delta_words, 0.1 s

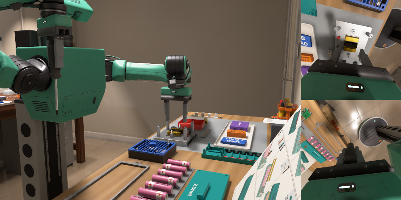R -259 5 710, -1 100 0, -71 -1 70, 29. L 97 223 977, 0 100 0, -92 0 39, 59. Base. Camera 309, 0 15 99, 100 1 0

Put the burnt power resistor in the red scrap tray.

R right 0 close 29 L down 12 away 1 B500500500
